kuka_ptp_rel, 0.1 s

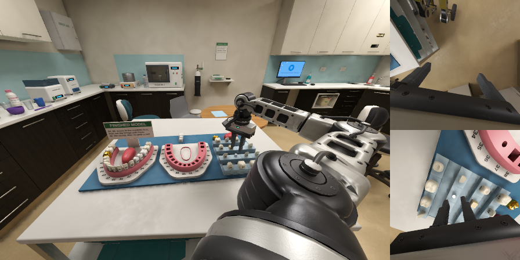R joints 99 121 -92 104 -93 97 -94, 184 -590 944, 0 0 -100, 97 -23 0, 28. L joints -15 139 40 86 137 -105 27, 377 298 1241, 0 0 -100, 0 100 0, 110. Torso joints 385. Base. Head -58 28. Camera 88 -78 1287, 47 -75 -47, -85 -53 0

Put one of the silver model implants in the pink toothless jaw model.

; hold
